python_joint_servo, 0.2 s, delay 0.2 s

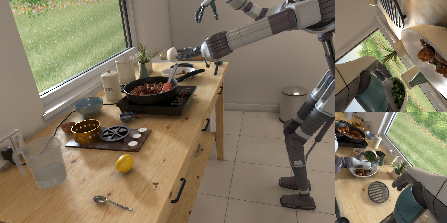R joints 73 57 -21 106 80 -92 -2, 682 -366 1214, 0 -1 -100, 82 57 -1, 119, tips 21 -14 152, 30 130 154, 6 130 155. L joints 95 20 -102 97 -19 -88 13, 840 1 1041, 72 69 4, -69 72 0, 89, tips 22 -3 154, 30 -112 155, 6 -114 155. Torso joints 498. Base. Camera 302 1655 1461, 32 -84 -43, -95 -31 -10
right.servo_j([1.275, 1.003, -0.371, 1.853, 1.388, -1.602, -0.035])
right.gripper.move(0.119)
right.move_thumb(0.021, -0.014, 0.152)
right.move_index(0.030, 0.130, 0.154)
right.move_middle(0.006, 0.130, 0.155)
left.servo_j([1.660, 0.353, -1.772, 1.692, -0.337, -1.532, 0.229])
left.gripper.move(0.089)
left.move_thumb(0.022, -0.003, 0.154)
left.move_index(0.030, -0.112, 0.155)
left.move_middle(0.006, -0.114, 0.155)
torso.move(0.498)
base.move(0.000, 0.000, 0.000)

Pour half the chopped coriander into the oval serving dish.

left.servo_j([1.659, 0.344, -1.793, 1.681, -0.379, -1.547, 0.225])
left.gripper.move(0.074)
left.move_thumb(0.021, -0.019, 0.154)
left.move_index(0.029, -0.101, 0.155)
left.move_middle(0.006, -0.107, 0.154)
